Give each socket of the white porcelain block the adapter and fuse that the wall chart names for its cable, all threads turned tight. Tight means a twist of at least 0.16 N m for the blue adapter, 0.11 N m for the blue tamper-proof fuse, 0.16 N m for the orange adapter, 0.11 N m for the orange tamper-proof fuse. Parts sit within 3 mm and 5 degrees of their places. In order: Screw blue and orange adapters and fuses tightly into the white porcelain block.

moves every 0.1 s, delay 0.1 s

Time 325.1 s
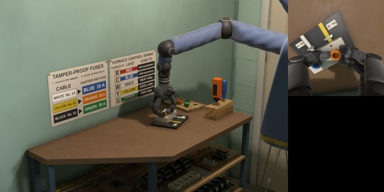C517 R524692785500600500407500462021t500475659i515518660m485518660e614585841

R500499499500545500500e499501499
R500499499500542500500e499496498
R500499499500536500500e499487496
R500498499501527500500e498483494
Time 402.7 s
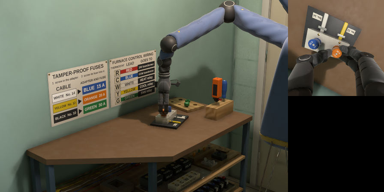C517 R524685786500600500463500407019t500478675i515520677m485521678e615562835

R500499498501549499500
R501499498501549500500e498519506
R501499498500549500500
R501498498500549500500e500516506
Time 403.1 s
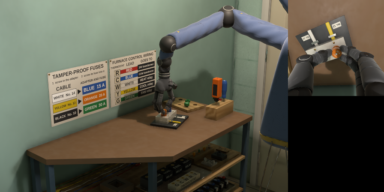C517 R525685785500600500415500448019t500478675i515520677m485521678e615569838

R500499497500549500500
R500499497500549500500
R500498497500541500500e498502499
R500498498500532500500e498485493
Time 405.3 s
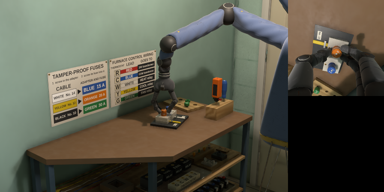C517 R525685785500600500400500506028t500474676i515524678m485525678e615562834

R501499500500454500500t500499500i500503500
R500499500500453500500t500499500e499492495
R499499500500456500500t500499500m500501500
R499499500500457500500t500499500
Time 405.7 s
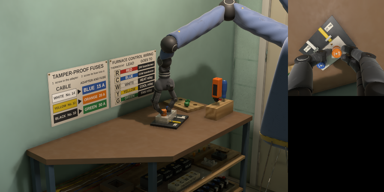C517 R525685785500600500414500449031t500473676i515526678m485526678e615557832

R499498499500454500500t500499500i500501500e498485489
R499498499500450500500
R499498499500449500500e498482486
R499499499500449500500
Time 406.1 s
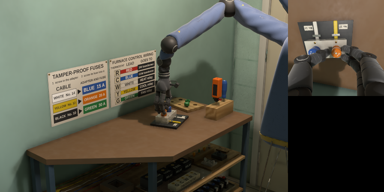C517 R524685785500600500477500403033t500472676i515527678m485527678e614549826

R499499498500449500500e497483484
R499499499500448500500
R499498499500448500500e497482482
R499499498500448500500
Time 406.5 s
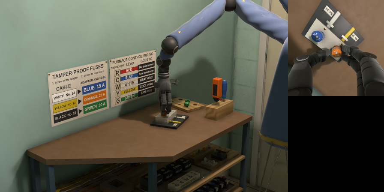C517 R524685785501600500551500414033t500472676i515527678m485527678e613541819

R499498498500449500500e496483480
R500499497500448500500
R500498497499446500500e496483477
R500499497499446500500
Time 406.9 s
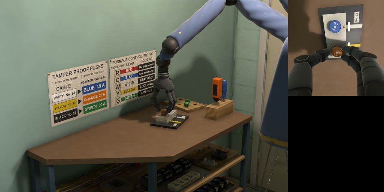C517 R523685785501600500597499476033t500472676i515527678m485527678e612532809

R500498498500446501500
R500498498500446501500e495486474
R500498498500446500500
R501498497500447500500
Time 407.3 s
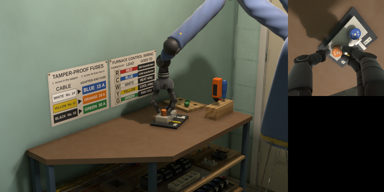C517 R523685784500600500590500544033t500472676i515527678m485527678e610525797

R501499498500447500500
R501499498500455500500e496496486
R501499498500466500500e499503503
R501499500499481500500
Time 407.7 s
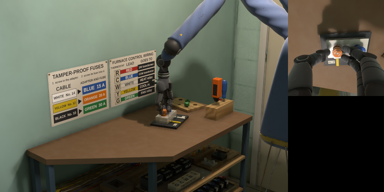C517 R524685784500600501539499592033t500472676i515527678m485527678e610522791

hold
R500499498500499500500
hold
hold
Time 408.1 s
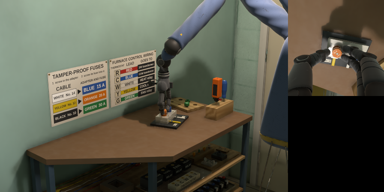C517 R524685784500600500528500596033t500472676i515527678m485527678e610522792

hold
hold
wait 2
R500500499t500504500i500495500m500495500e499507509
Re499509513
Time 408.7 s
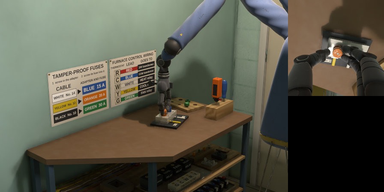C517 R524685784500600500528500596032t500472676i515527678m485526678e610523794

R501500500500501500500t500504500i500495500e500509513
R501499499500502500500t500504500i500495500m500501500e500508512
R500499498500503500500t500504500i500495500e499509512
R500499498500504500500t500504500i500499500e499510512
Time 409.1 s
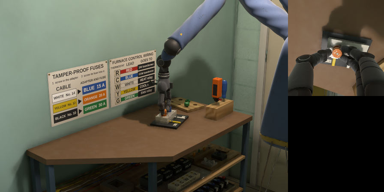C517 R524685784500600500531500595024t500477676i515522679m485525678e611525799

R500499498500507500500t500499500i500498499m500499500e499509510
R500499499501513500500t500505498i500493498m500494499
R500500499501523500500t500511496i500488496m500489497
R500500499500532500500t500517493i500485494m500486495
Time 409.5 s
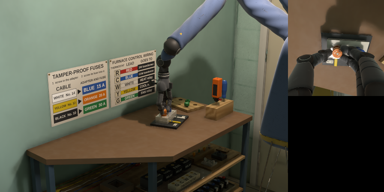C517 R524685784500600500555500584020t500479676i515521678m485523678e611528803

R499499499500543500500t500514494i500487495m500489496
R499499499500551500500t500515494i500486495m500489496
R499499499500554500500e500522523
R500499500500555500500
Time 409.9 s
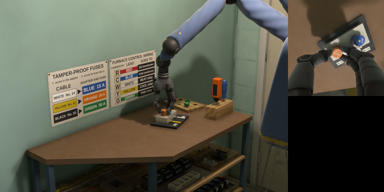C517 R523685785500600500594500534019t500479676i515521678m485522677e613536813

R500499499500554500500
R500499499500553500500e500522519
R500499499500552500500
R500499499501552500500
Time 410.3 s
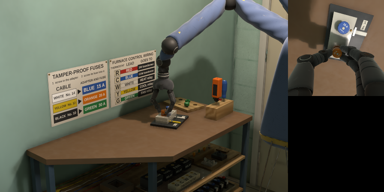C517 R523685786500600500585500448019t500479676i515521678m485522677e614544822

R501499499500552500500e499523515
R501499499500552500500
R501499499500551500500
R501499498500551500500e499522513
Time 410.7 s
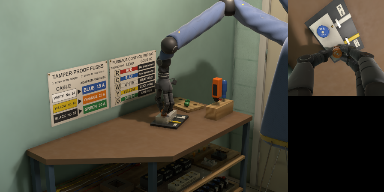C517 R524685786500600500534500406019t500479676i515521678m485522677e615553829

R501499498500550500500
R501499498500550500500
R501499498500549500500e499520509
R501499498500549500500
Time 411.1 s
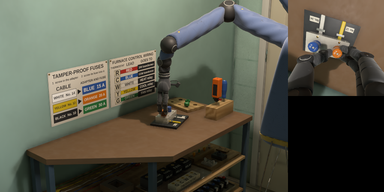C517 R525685786500600500453500412019t500479676i515521678m485522677e615561834

R501499497500550500500
R501499498500550500500e498519506
R501499497500550499500
R500499497500550500500
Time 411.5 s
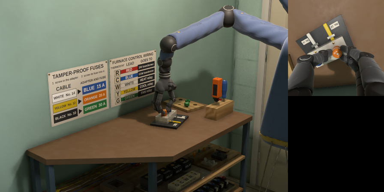C517 R525686785500600500409500458019t500479676i515521678m485522677e615569838

R500499497500549500500e498516504
R500499498501543500500e498502499
R500499498501534500500e498489494
R500499498500521500500e499487494
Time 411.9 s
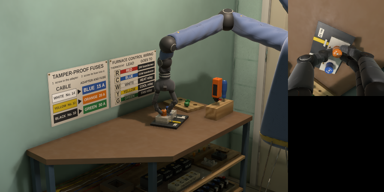C517 R525686785500600500402500520019t500479676i515520678m485522677e615570838

hold
R500498499500501500500i500487496m500490497
Rt500510496i500491497m500493498
Rt500509497m500494499
Rt500504499i500496499m500497499
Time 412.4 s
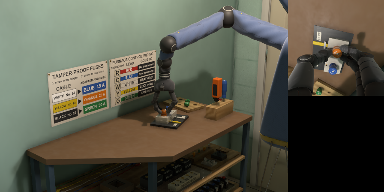C517 R525686785500600500404500527020t500478676i515521678m485522678e615568837

R501499499500499500500t500500499i500501500m500500499
R501499499500497500500t500499500i500502500m500502500
R500499499500495500500t500497500i500503500m500503500
R500499499500487500500t500496500i500503500m500504500
R500499499500475500500
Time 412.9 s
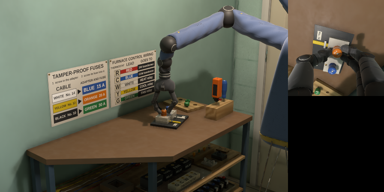C517 R525686785500600500402500521025t500476676i515524678m485525678e615567837

R499498499500463500500m500501500e498487492
R499498499500455500500t500499500i500502500
R500499499500451500500t500498500
R500499500500451500500t500498501e498483490
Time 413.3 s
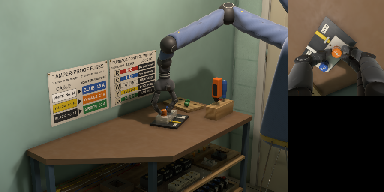C517 R525686785500600500410500456030t500473676i515526678m485527678e615561834

R499499500500450500500i500501500m500500501
R499498499500450500500
R499499499500450500500m500501500e498483487
R499498499500450501500
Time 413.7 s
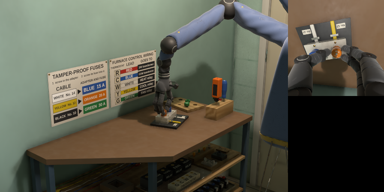C517 R524686785501600500456500410033t500472677i515527678m485527678e614552828

R499498499500449501500
R499498498500447500500e496482483
R499499499500447500500
R499499498500448500500e496482481
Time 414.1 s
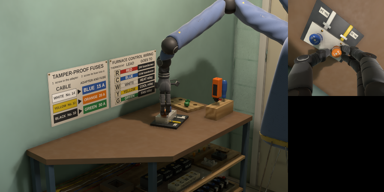C517 R524686785500600500531500405033t500472677i515527678m485527678e614544822

R499499498500448500500
R499498498500448500500e496483479
R499498498500448500500
R500498497500448500500e496483478
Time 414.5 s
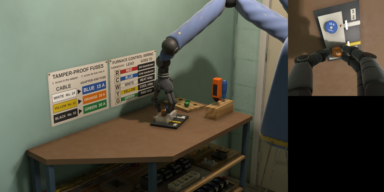C517 R523686785501600500593500463033t500472677i515527678m485527678e612536812

R500499497500447500500
R500499498500445500500e496484475
R501499497499445500500
R501498498499445500500
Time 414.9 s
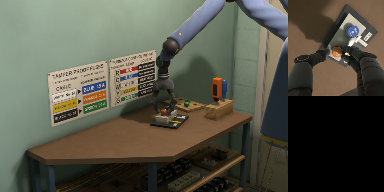C517 R524686784501600500591499541033t500472677i515527678m485527678e611528801

R500498498500445501500e495486472
R501499498500446501500
R501498497500454500500e496495485
R501499498500465500500e499504504
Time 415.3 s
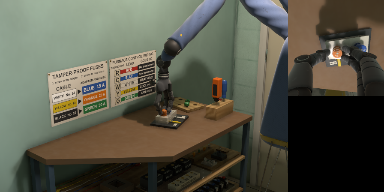C517 R524686784500600501543500590033t500472677i515527678m485527678e609522791

R501499500500479500500e500507511
hold
hold
hold
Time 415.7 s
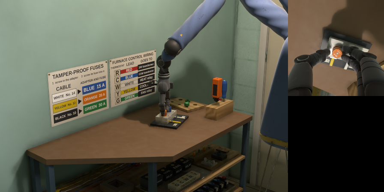C517 R524686784500600500518500598033t500472677i515527678m485527678e610523793

hold
R500499499t500502500i500498500m500499501
Rt500505500i500494500m500496501e499508510
R500500499500501500500t500505500m500495500
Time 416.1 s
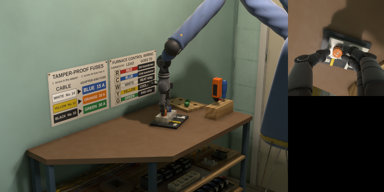C517 R524686784500600501519499598032t500473677i515526678m485527678e610524795

Rt500505500i500494500m500494500e500509514
R500499498500502500500t500505500i500494500m500494500e500510515
R500499498500504500500t500505500i500499500m500499500e500511515
R500499498500508500500t500503499i500497499m500496499e500514518
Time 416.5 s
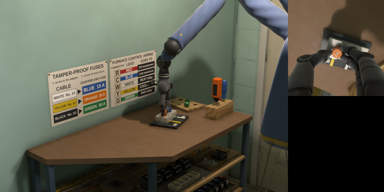C517 R524686784500600500521500598022t500478677i515522679m485523679e611527800

R500500498500513500500t500509496i500491497m500491497e501519526
R500500498500523500500t500515493i500486494m500485494e502530537
R500499499500533500500t500517493i500484494m500484494e502534539
R500499499500541500500
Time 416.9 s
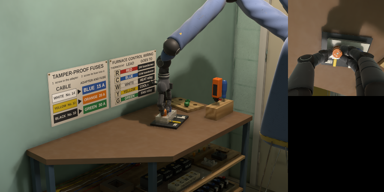C517 R524686784500600500546500589020t500479676i515521678m485522678e613537814

R499499498500547500500i500486495m500486495
R500499498500549499500
R500499498500549499500
R500499498500550500500
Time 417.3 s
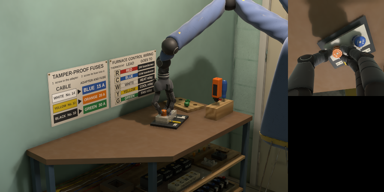C517 R523686785500600500592500539019t500479676i515521678m485522678e613546823

R500499498501550500500e499521513
R500499498500550500500
R501499498500550500500
R501499498500550500500e499520511
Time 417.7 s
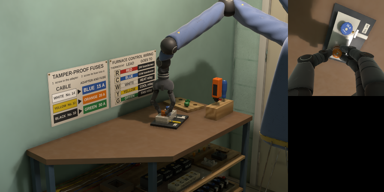C517 R523686785500600500591500458019t500479676i515520678m485522678e614555830

R501499498500549499500
R500499497500550500500
R500499497500548500500e499518508
R500499497500540500500e498508502
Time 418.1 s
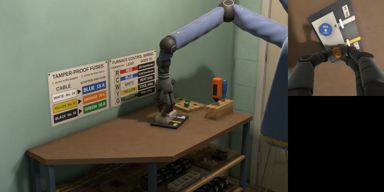C517 R524686786500600500547500412019t500479676i515520678m485521678e615562834

R500499497500530500500
R500498497500516500500
hold
hold
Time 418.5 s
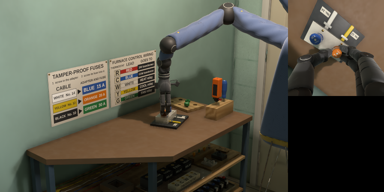C517 R524686786500600500512500401019t500479676i515520678m485521678e615563835

R500499499500500500500
hold
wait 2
R500499498500499500500t500514494i500489496m500489496
R499498497500498500500t500506498i500495499m500495499
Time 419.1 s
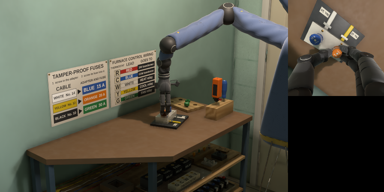C517 R524686786500600500513500401019t500479676i515520678m485521678e615563835

R499498497500497500500t500499500i500501500m500501500
R499499497500494500500t500498500i500502500m500502500
R498499498500483500500t500498500i500503500m500503500
R498499498500473500500t500497500i500504500m500504500
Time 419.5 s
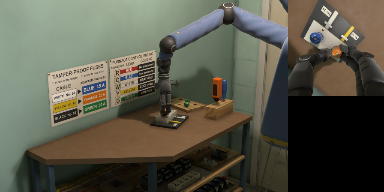C517 R524686785500600500525500403024t500476677i515522678m485523678e614562834

R499498498500470500500t500495500i500506500m500504500
R499498498500473500500t500496500
R500499498500484500500i500503500
hold
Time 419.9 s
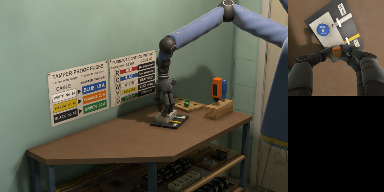C517 R523686785500600500559500419033t500471677i515528678m485527678e614559832

Ri500499500
hold
Rt500505500i500495500m500496500
R500498499i500495500m500495500
Rt500505500i500494500m500495500
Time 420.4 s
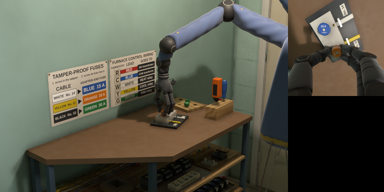C517 R523686785500600500558500419027t500475677i515524678m485524678e614559832

Rt500505500i500494500m500495500e499499498
R500498498500501500500t500505500i500499500m500495500
R500498498500503500500t500501500m500495500
R500499499500504500500t500500499i500500499m500495500
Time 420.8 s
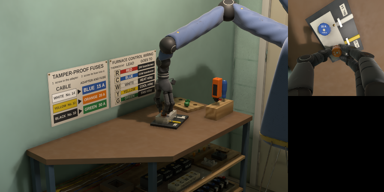C517 R523686785500600500557500418022t500477678i515523679m485520678e614558832

R500499499500508500500t500506498i500494498m500498499
R500499499500513500500t500513495i500489496m500493497
R500499499501523500500t500516495i500487496m500492496
R501499499501532500500m500491497
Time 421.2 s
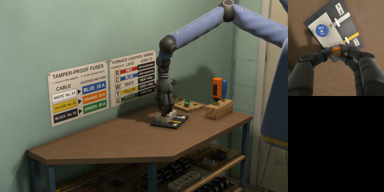C517 R523686785500600500544500410020t500478677i515522678m485518678e614561833

R501499499500540500500t500515495i500487496m500491497e500514507
R501499499500546500500t500516494i500486496m500490497
R501498499500548500500t500518493i500485495m500489496
R501499498500549500500i500484495
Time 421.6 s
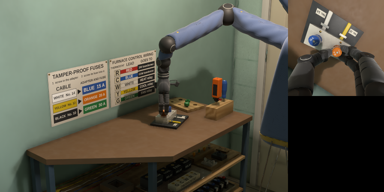C517 R524686786500600500475500403019t500478677i515522678m485518678e615568837

R501499498501548500500e500516506
R501499497501548500500
R501499497500548500500
R501499497500548500500e499515504
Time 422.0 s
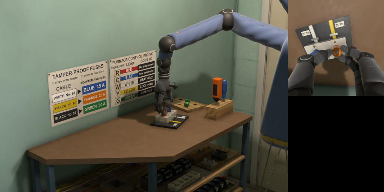C517 R524686786500600500422500437018t500478677i515521678m485517678e615575840

R501499497500549500500
R501499496500547500500e498513502
R500499499500500500500e499503500
Rt500519492i500488495m500486494
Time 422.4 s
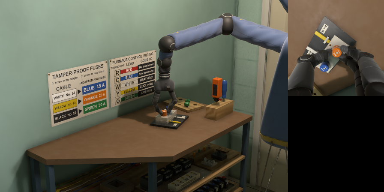C517 R525686785500600500400500494019t500478677i515519678m485520678e615578840

hold
hold
hold
R499499500500500500500
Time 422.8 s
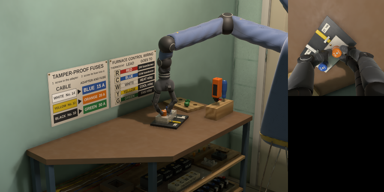C517 R525686785500600500403500477019t500478677i515520678m485519677e615578840

R500498500500505500500e499493497
R500498500501509500500e500485495
R500498500501507500500
hold
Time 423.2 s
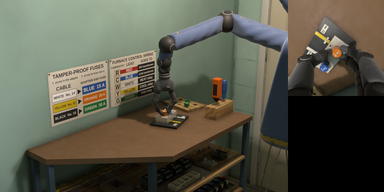C517 R525686785500600500401500486019t500478677i515520678m485520678e615574839

R500498500
hold
R500499499
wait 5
R500499499500500500500
hold
Rt500518493i500489496m500486495
R500498499500499500500t500509497i500494498m500493498
